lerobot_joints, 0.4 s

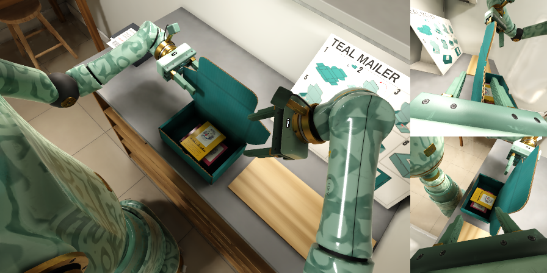R joints 55 40 -38 97 140 -123 139, 445 -169 223, -21 58 -78, 79 58 22, 73. L joints 30 9 -9 78 124 -101 134, 500 52 159, 2 -99 -14, -100 -2 0, 55. Torso joints 385. Base. Camera 180 -263 675, 36 31 -88, 71 -70 4
{"right_j1.pos": 55.0, "right_j2.pos": 40.4, "right_j3.pos": -38.1, "right_j4.pos": 97.0, "right_j5.pos": 140.4, "right_j6.pos": -122.6, "right_j7.pos": 139.3, "right_grip.pos": 66, "left_j1.pos": 30.1, "left_j2.pos": 9.2, "left_j3.pos": -9.1, "left_j4.pos": 78.0, "left_j5.pos": 123.7, "left_j6.pos": -100.6, "left_j7.pos": 134.1, "left_grip.pos": 50, "t1.pos": 385.0, "forward.pos": 0.0, "left.pos": 0.0, "turn_left.pos": 0.0}

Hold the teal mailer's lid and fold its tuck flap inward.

{"right_j1.pos": 53.0, "right_j2.pos": 40.4, "right_j3.pos": -32.1, "right_j4.pos": 86.9, "right_j5.pos": 141.3, "right_j6.pos": -108.4, "right_j7.pos": 146.3, "right_grip.pos": 61, "left_j1.pos": 30.0, "left_j2.pos": 9.1, "left_j3.pos": -9.1, "left_j4.pos": 77.9, "left_j5.pos": 123.7, "left_j6.pos": -100.6, "left_j7.pos": 133.9, "left_grip.pos": 50, "t1.pos": 385.4, "forward.pos": 0.0, "left.pos": -0.1, "turn_left.pos": 0.0}
